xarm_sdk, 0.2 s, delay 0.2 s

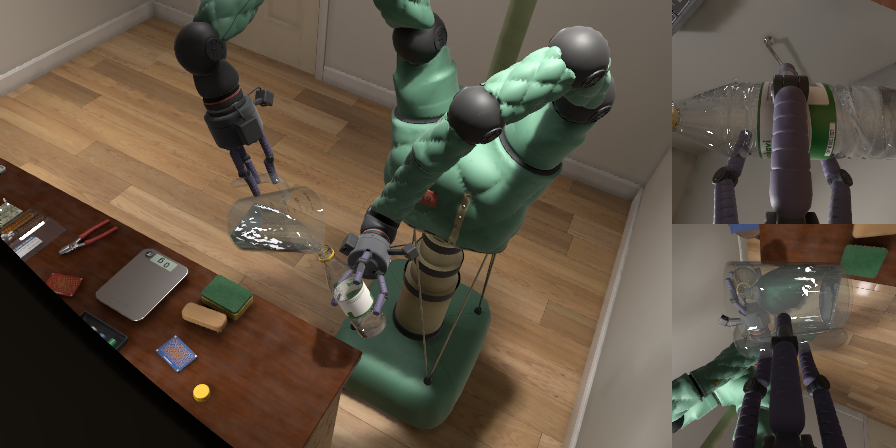R 551 -244 361, -5 40 -91, 59 -73 -35, 32. L 542 -36 162, 97 24 8, 5 11 -99, 82. Camera 1156 185 1034, -63 -29 -72, -49 87 8
right.set_servo_cartesian([551.2, -243.8, 361.1, -159.1, -11.8, 34.6])
right.set_gripper_position(269)
left.set_servo_cartesian([541.6, -36.1, 162.4, -85.5, 5.3, -75.9])
left.set_gripper_position(684)

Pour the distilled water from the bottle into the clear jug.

right.set_servo_cartesian([551.1, -244.0, 362.5, -158.9, -12.0, 34.6])
right.set_gripper_position(0)
left.set_servo_cartesian([541.6, -35.9, 162.7, -85.5, 5.4, -75.9])
left.set_gripper_position(609)
